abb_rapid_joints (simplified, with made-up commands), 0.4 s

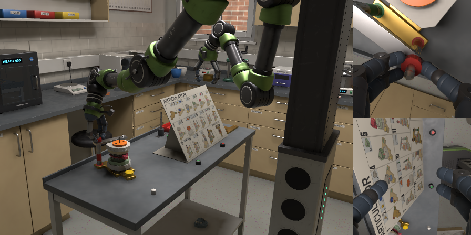R joints 32 4 134 22 -102 157, 426 -392 333, 0 0 -100, -100 -3 0, 61, tips 0 -40 146, 12 39 147, -12 38 147. L joints -17 42 42 -28 -100 -62, 658 82 136, 2 -13 -99, -22 97 -13, 19, tips 0 19 145, 12 -17 146, -12 -17 146. Torso joints 837. Base. Camera -249 917 590, 51 -81 -29, -84 -54 2
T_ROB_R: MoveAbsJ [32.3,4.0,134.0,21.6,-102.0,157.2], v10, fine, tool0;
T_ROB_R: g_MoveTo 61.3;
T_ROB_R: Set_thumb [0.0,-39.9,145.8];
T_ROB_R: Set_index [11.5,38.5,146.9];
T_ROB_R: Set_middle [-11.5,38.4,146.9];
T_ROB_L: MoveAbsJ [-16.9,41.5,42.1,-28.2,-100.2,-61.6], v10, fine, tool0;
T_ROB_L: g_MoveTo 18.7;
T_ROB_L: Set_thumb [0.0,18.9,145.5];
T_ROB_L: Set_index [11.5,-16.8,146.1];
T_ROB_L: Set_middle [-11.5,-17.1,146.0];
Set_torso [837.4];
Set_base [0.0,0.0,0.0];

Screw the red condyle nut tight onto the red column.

T_ROB_R: g_MoveTo 61.9;
T_ROB_R: Set_thumb [0.0,-40.2,145.8];
T_ROB_R: Set_index [11.5,38.9,146.9];
T_ROB_R: Set_middle [-11.5,38.8,146.9];
T_ROB_L: MoveAbsJ [-17.1,31.7,59.4,-29.8,-76.0,-114.4], v200, fine, tool0;
T_ROB_L: g_MoveTo 4.1;
T_ROB_L: Set_thumb [0.0,12.0,143.4];
T_ROB_L: Set_index [11.5,-13.6,145.4];
T_ROB_L: Set_middle [-11.5,-14.7,144.8];
Set_base [0.0,-0.1,0.0];
